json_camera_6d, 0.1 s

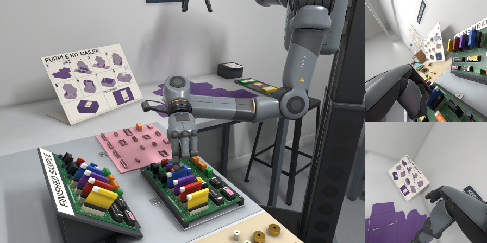R 64 -498 1378, 0 91 41, -96 -11 26, 96, tips 17 -13 122, 29 106 123, 6 107 125, -18 107 121. L -9 108 756, 4 100 0, -16 1 99, 0, tips 23 -43 81, 23 -47 124, 6 -44 75, -13 -40 67. Base. Camera 1342, 0 -91 -41
{"right": {"position": [0.064, -0.498, 1.378], "rotation": [-0.280, 0.389, -0.878, -0.960, -0.114, 0.256], "gripper": 0.096, "thumb": [0.017, -0.013, 0.122], "index": [0.029, 0.106, 0.123], "middle": [0.006, 0.107, 0.125], "ring": [-0.018, 0.107, 0.121]}, "left": {"position": [-0.009, 0.108, 0.756], "rotation": [-0.986, 0.040, -0.160, -0.159, 0.009, 0.987], "gripper": 0.000, "thumb": [0.023, -0.043, 0.081], "index": [0.023, -0.047, 0.124], "middle": [0.006, -0.044, 0.075], "ring": [-0.013, -0.040, 0.067]}, "base": [0.000, 0.000, 0.000]}

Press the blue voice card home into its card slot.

{"right": {"position": [0.064, -0.498, 1.378], "rotation": [-0.280, 0.389, -0.878, -0.960, -0.115, 0.256], "gripper": 0.096, "thumb": [0.017, -0.013, 0.122], "index": [0.029, 0.106, 0.124], "middle": [0.006, 0.107, 0.125], "ring": [-0.018, 0.107, 0.121]}, "left": {"position": [-0.007, 0.112, 0.756], "rotation": [-0.986, 0.040, -0.159, -0.159, 0.008, 0.987], "gripper": 0.000, "thumb": [0.023, -0.044, 0.081], "index": [0.023, -0.047, 0.123], "middle": [0.006, -0.044, 0.075], "ring": [-0.013, -0.040, 0.067]}, "base": [0.000, 0.000, 0.000]}
